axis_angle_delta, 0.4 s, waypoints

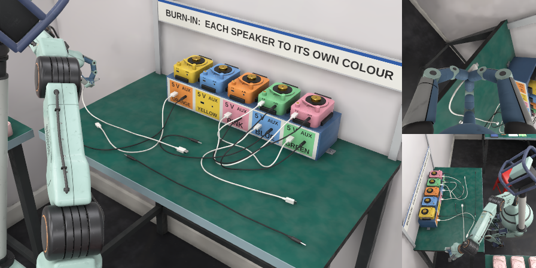R 501 496 62, 60 -15 -78, 27 -89 38, 1, tips 0 -9 132, 5 3 131, -8 6 132. Base. Camera -481 -704 828, 67 50 -54, 60 -80 1

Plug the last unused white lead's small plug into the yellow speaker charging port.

position: 4.7 -7.7 -0.1; rotation: -0.12 -0.19 -0.97 11.1; gripper: 0.0; thumb: 0.0 0.4 -0.2; index: -0.3 -0.1 -0.1; middle: 0.4 -0.4 -0.3
base: 0.0 0.0 0.0
